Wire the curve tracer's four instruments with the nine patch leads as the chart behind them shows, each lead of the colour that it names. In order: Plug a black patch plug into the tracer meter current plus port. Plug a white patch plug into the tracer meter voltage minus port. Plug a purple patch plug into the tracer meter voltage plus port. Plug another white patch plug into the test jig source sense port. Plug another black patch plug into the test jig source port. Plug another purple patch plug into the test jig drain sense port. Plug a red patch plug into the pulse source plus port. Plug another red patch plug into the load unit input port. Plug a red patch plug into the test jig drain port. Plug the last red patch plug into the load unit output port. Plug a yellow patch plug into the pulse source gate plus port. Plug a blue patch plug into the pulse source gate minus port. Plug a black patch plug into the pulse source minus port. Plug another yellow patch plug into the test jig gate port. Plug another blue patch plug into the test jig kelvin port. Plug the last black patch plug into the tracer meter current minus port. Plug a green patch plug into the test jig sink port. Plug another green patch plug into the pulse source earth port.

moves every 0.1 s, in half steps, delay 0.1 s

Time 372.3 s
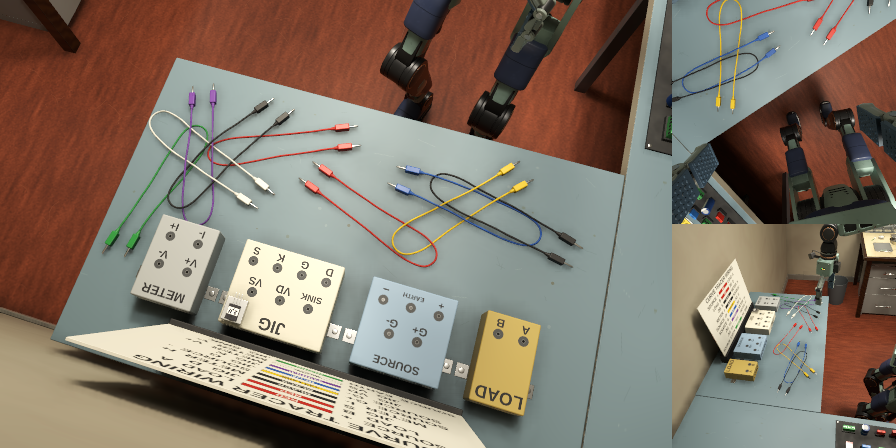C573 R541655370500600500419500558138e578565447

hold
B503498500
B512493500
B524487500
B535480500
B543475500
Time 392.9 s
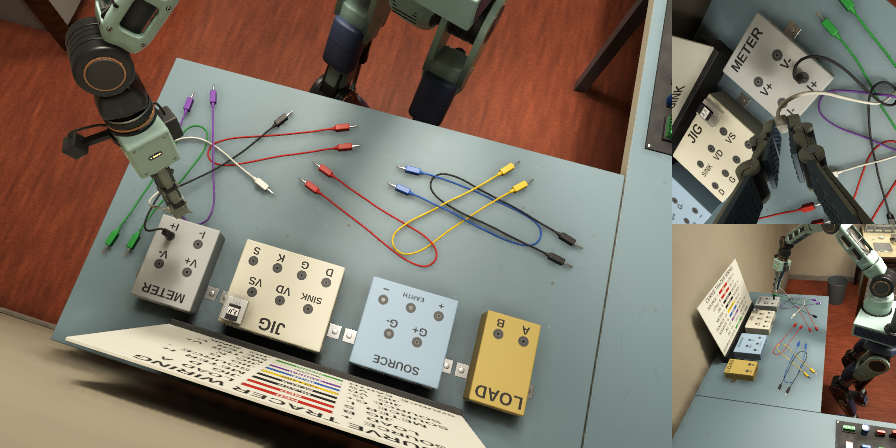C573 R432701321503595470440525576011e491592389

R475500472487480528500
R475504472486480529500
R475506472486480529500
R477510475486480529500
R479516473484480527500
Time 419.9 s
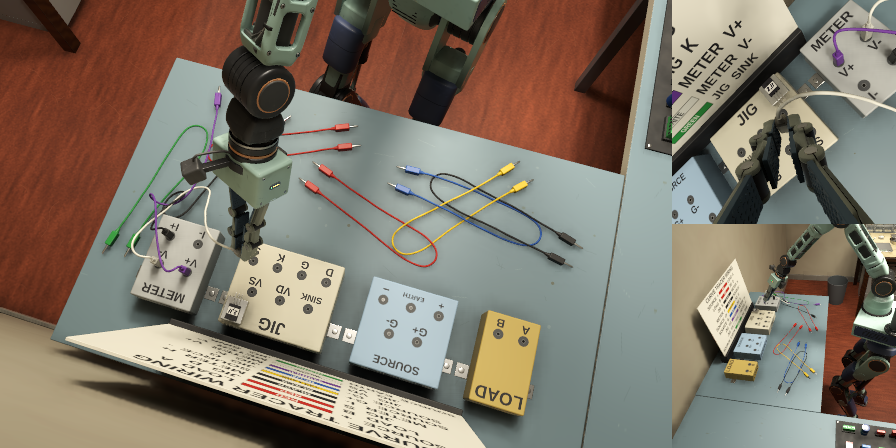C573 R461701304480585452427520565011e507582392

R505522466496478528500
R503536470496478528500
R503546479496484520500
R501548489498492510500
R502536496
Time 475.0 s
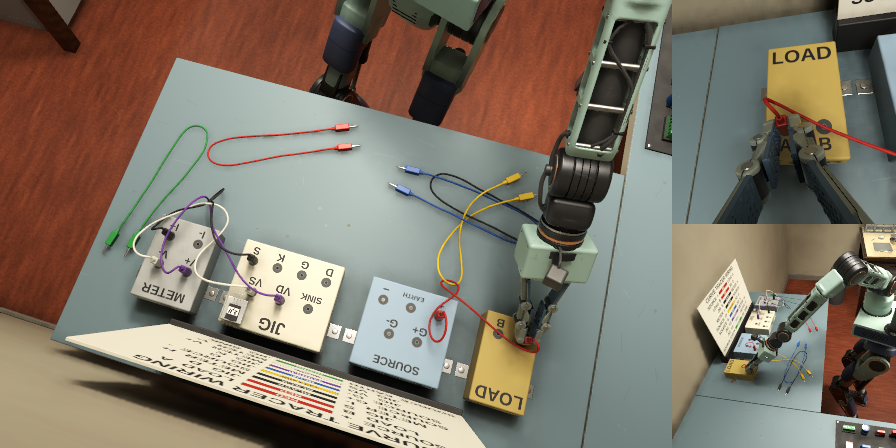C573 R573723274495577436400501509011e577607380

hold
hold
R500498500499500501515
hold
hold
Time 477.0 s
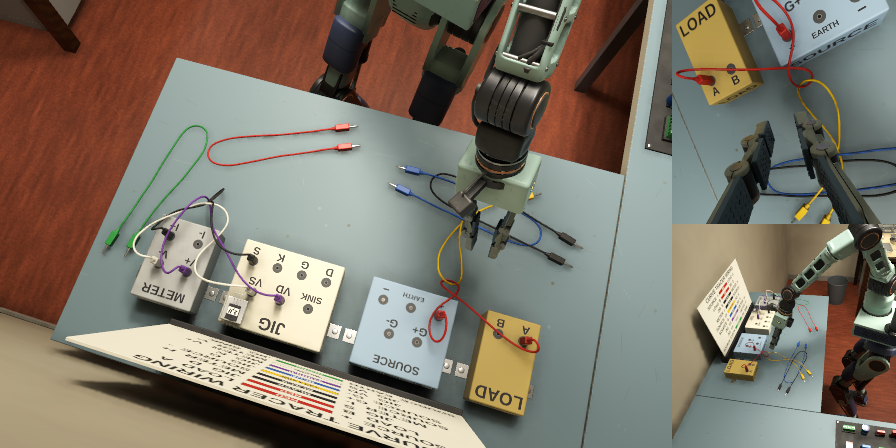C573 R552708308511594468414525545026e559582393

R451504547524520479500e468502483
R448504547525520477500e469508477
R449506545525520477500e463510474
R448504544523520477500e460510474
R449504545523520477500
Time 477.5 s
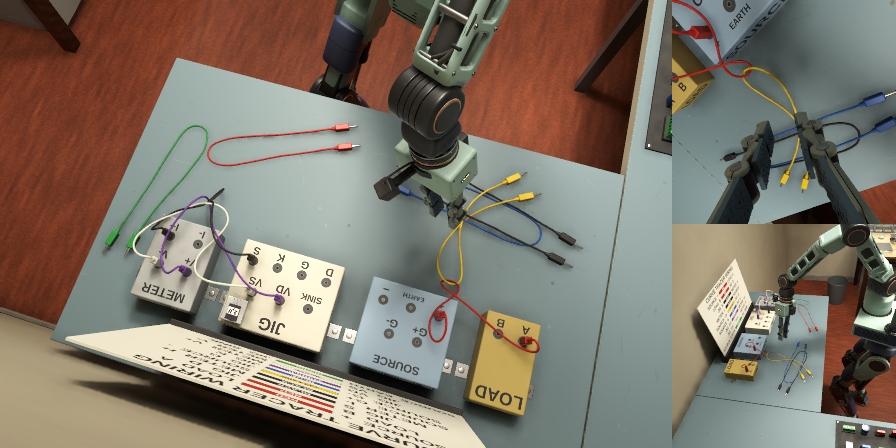C573 R538709321526595486431529566026e549583388

R448504547525520477500
R449506545524520479500
R449506545524520479500
R451506547525520477500
R449508545525520477500
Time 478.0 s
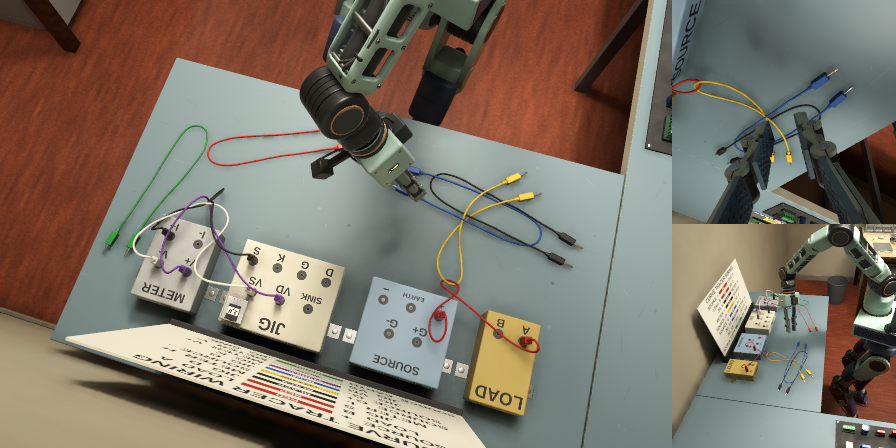C573 R524710333545589499451525584026e537587380

R452512545523520477500e448540463
R454514544523520477500
R452516545524520479500
R451518547524520479500
R452524548523520477500
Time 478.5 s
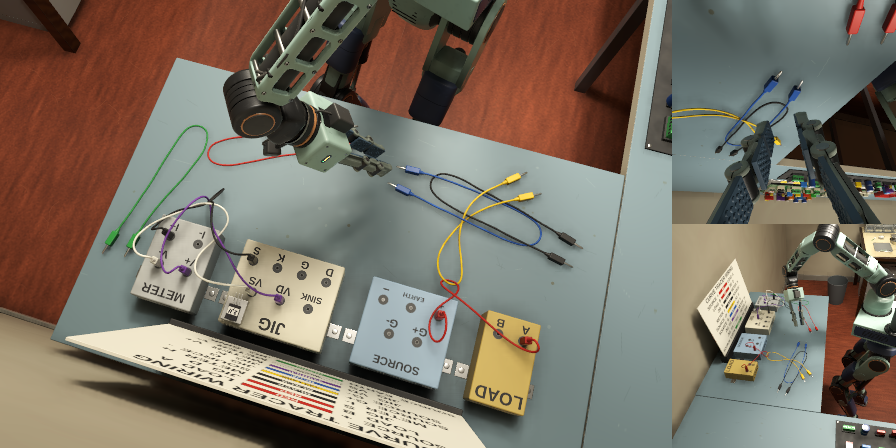C573 R511713346563577507473513595026e521598371

R450530550521518479500
R453536550516514485500e439558482
R459538544509508492500e454548488
R471530531
R486514515
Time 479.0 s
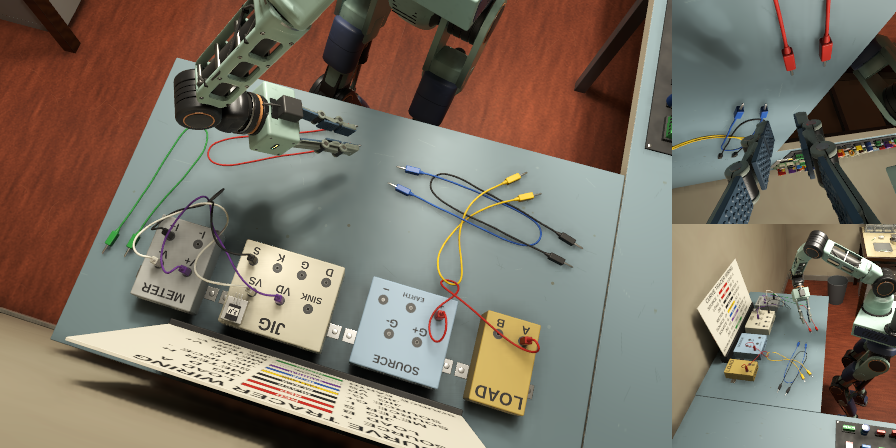C573 R498721358576564509488500599026e503613366

hold
hold
hold
R498524507
R496546514
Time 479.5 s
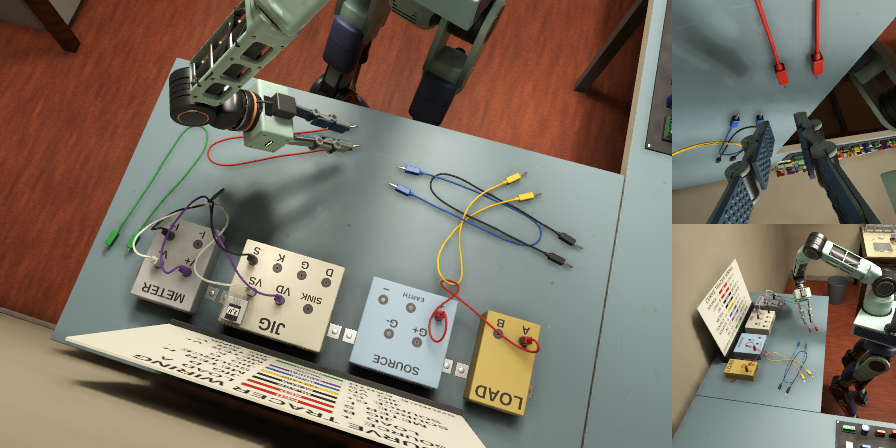C573 R496723360576564509488500599026e502614366

R496556514
R498554510
R500544503e491534490
R499532501e496524493
R500516500e499512496
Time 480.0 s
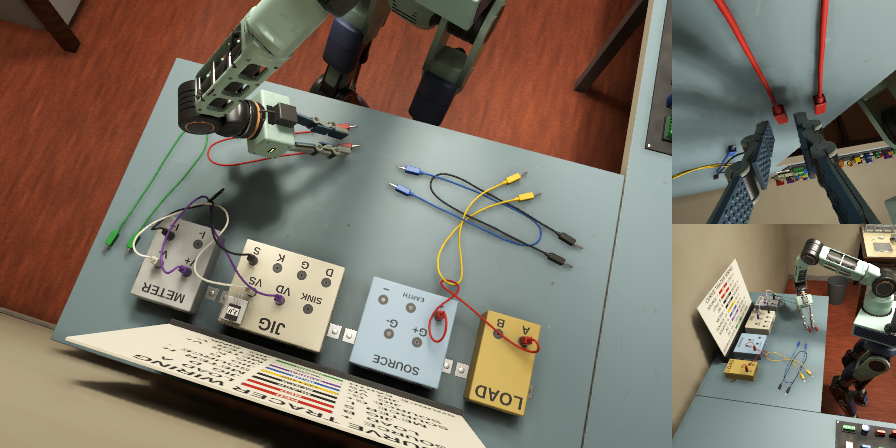C573 R496736363576564509488500599026e497624363

R500506500499502501500e501502499
hold
hold
R500504500501500501490
R500504500500500500490
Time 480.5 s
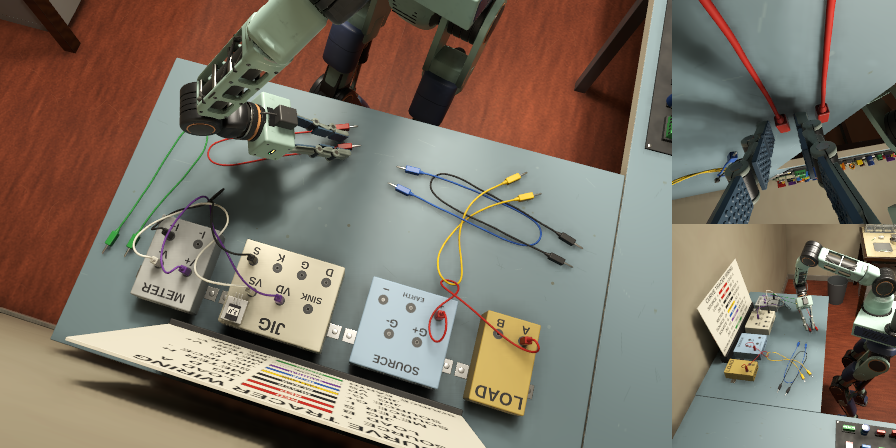C573 R496737363576564508489501599026e497625363

R500504500500500500490
R500504500500500503481
R500502500500500503500
hold
hold
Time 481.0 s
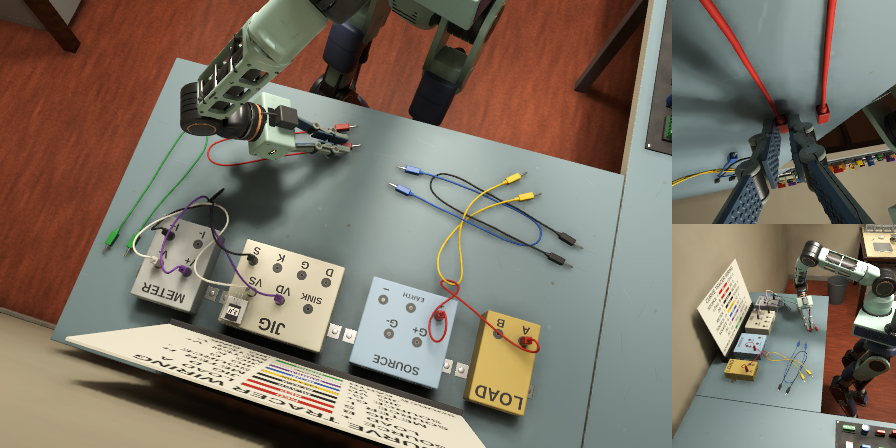C573 R496738363576564508489501599011e497625363

hold
R499498499
R499476496
R499448490499498501500
R499428484494494508500
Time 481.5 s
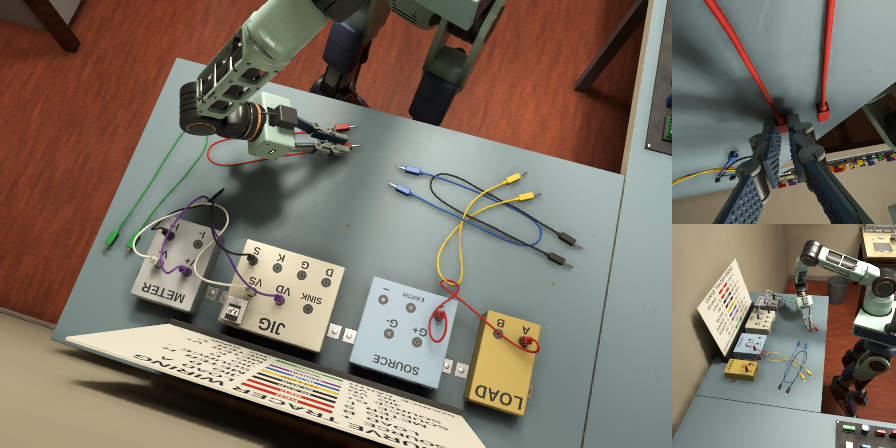C573 R496736363576564508489501599011e498623363

R500424482488490513500
R500432482485486519500e555424523
R498448480482482522500
R497456476480482523500
R497458473479482524500
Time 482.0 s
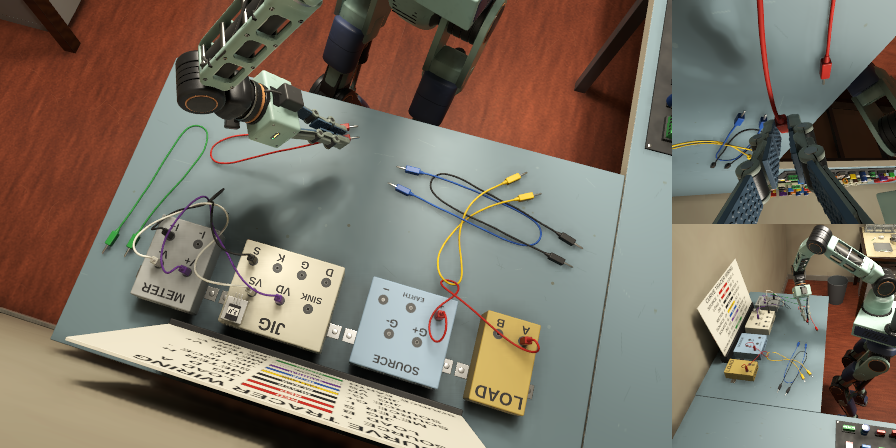C573 R495718358565576507478510597011e510603369

R497460470479482524500
R498464467480482526500
R498468462482482524500
R499472460480482523500
R497474457479482524500
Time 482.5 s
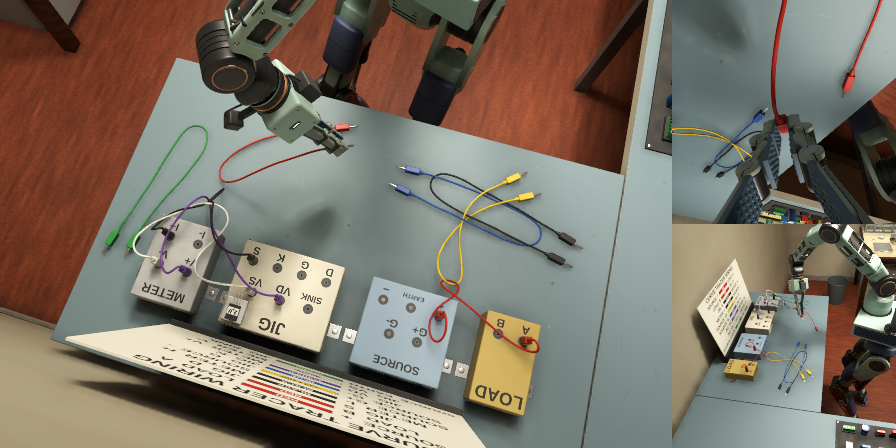C573 R495708350545589500458521589011e523588379

R497478455477482526500e539470532
R498482453479482524500
R499486450479484524500
R496490450479484524500
R497492452479482524500
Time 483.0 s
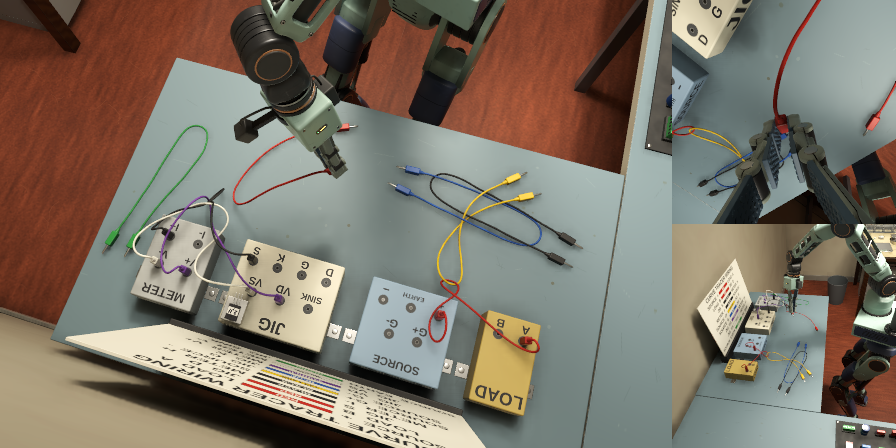C573 R494702337524596487439525575011e532581387

R499494450480482526500
R497496449480484526500
R499498448479482524500
R499500450479482524500
R499502450479482524500
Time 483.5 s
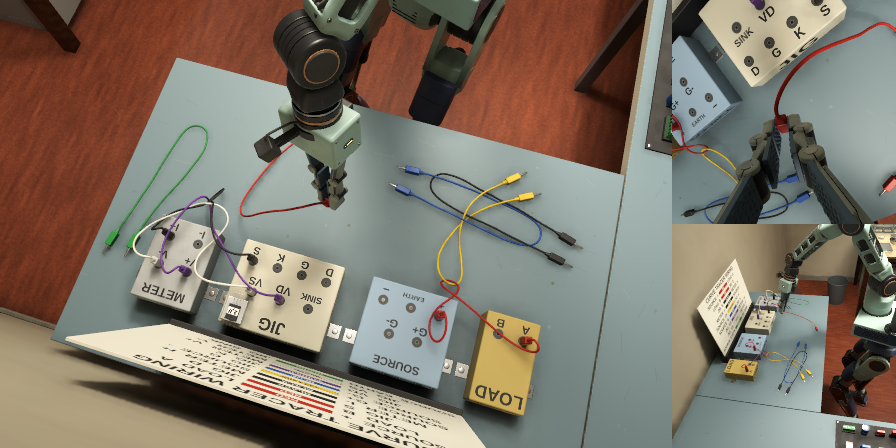C573 R494701323505596471422522559011e536578392

R499502448477482526500
R497504449476484524500e486498502
R497506452477484523500e472498501
R499508463483486517500e456498502
R497506476489490512500e450498504
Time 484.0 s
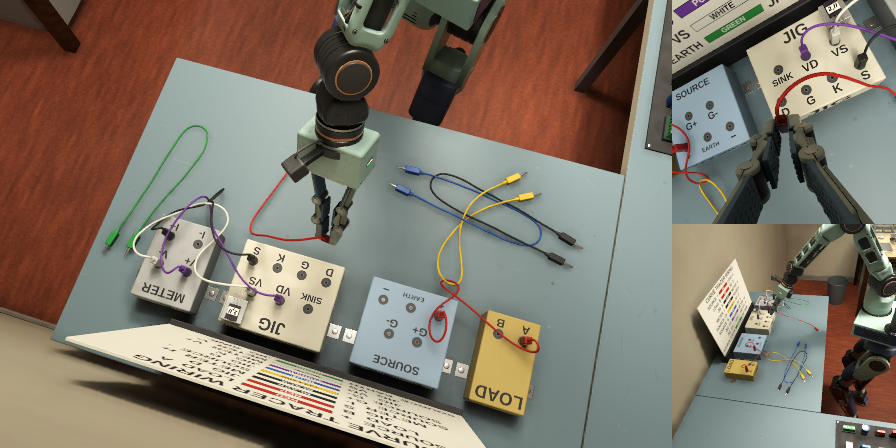C573 R493702309490587452410513542011e533577393

R501508483492492509500e473502497
R502508485492492509500e511510485
R501516477491492511500e546522467
R499530469486490515500e581546444
R495538464486490518500e593564433
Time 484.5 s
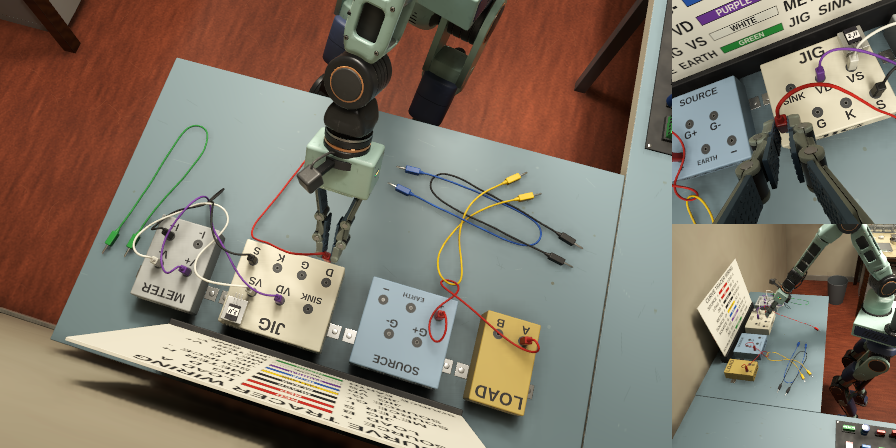C573 R493705304486582444406507533011e531579389

R494538476491494514500
R498534491
R497520500
R500506500
R501500501
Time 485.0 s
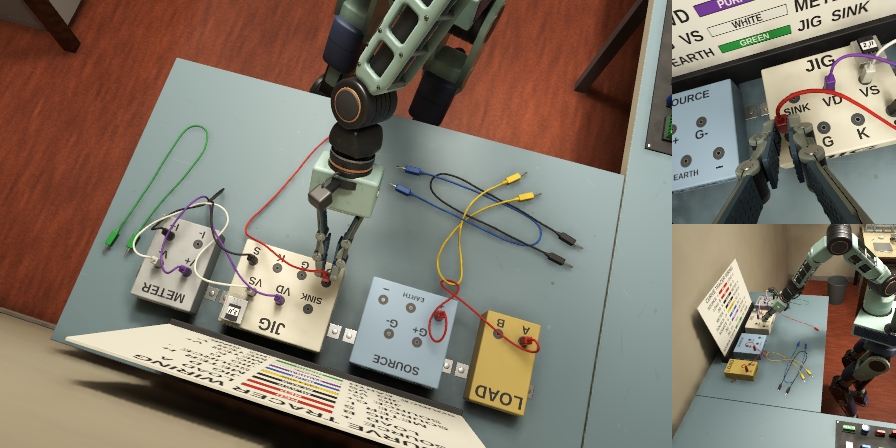C573 R492714299482576438404501529011e546592377

hold
R500504500
R500518500
R497530500499498501500
R499532499
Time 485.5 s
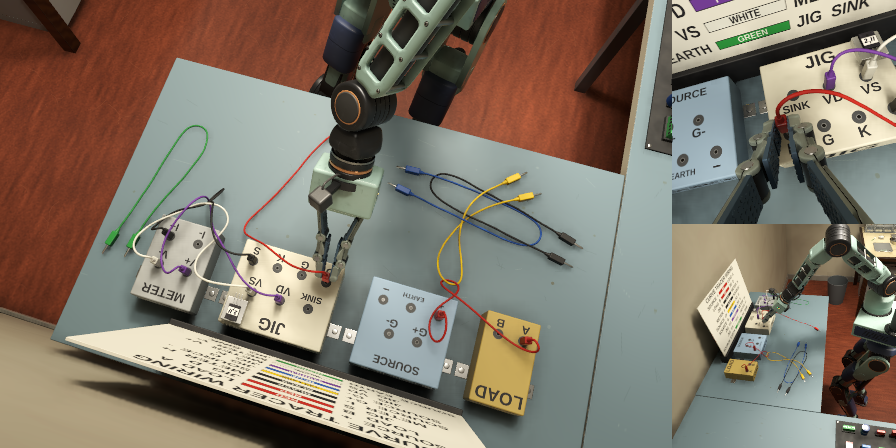C573 R492717299482577438404501529011e546593376

R500528500
R500524500
R500526500
R500526500503500497500
R501528499
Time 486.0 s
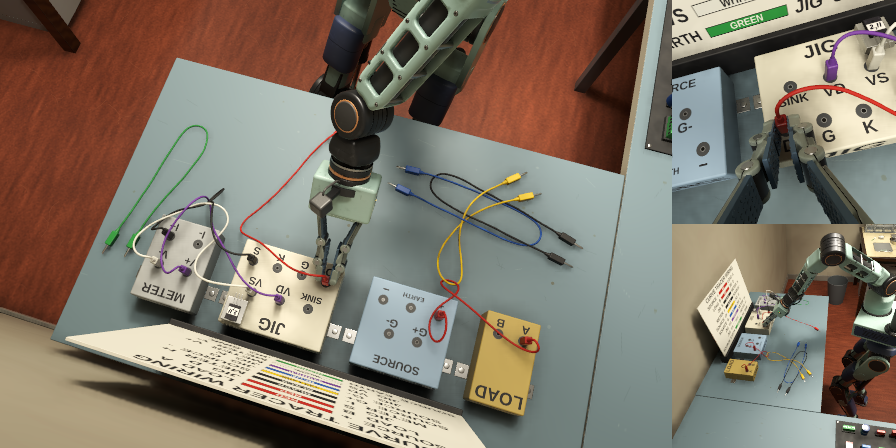C573 R492723299482576437404500528011e549600371

R501532499506500497500
R501532499
R501534499
hold
hold
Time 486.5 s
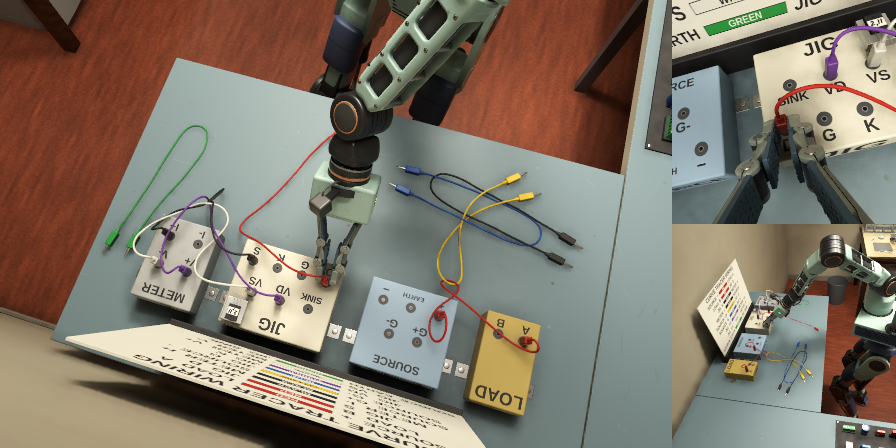C573 R492724299482575437404501528011e549602370

R501520499e486500496
R501508499504500499500e487492504
R500498500
R500492500500500500500
R501494501
R501496501
